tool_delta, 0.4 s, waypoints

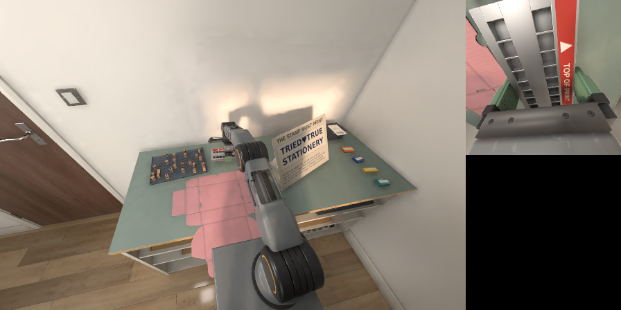R -32 678 671, -5 100 0, -10 -1 99, 92. Base. Head -11 46. Camera 746, 0 72 70, 100 0 0

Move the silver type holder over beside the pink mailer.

R568372477499500538488 B500500500 E500500
